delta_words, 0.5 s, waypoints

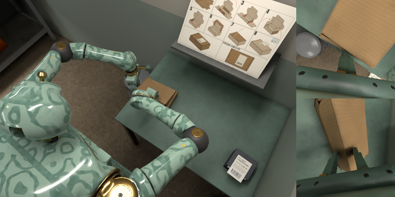R -43 941 472, 26 86 43, 45 -50 74, 39. L -136 971 583, 14 99 -8, -20 -5 -98, 0. Base. Camera 1669, -7 89 45, 100 8 0

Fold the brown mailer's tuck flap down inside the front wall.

R right 6 down 3 away 9 tipaway 0 open 5 L down 2 tipaway 0 B500500500
